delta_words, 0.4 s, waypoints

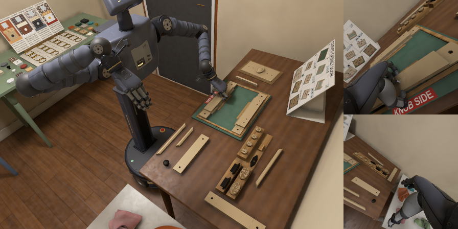R -199 600 668, 0 100 0, 78 0 -62, 96, tips 15 -12 123, 21 106 124, 4 106 125, -13 107 122, -28 104 102. L 180 1025 1074, 0 100 0, -79 0 62, 28, tips 15 -18 108, 17 -77 108, 6 -45 63, -10 -43 56, -22 -42 51. Base. Camera 1052, -8 72 68, 99 11 0

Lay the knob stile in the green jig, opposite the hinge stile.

R right 0t500500500 L left 1 down 7 tipaway 0 close 15t500484494i502518494m500501500r500500500l501501500 B500500500
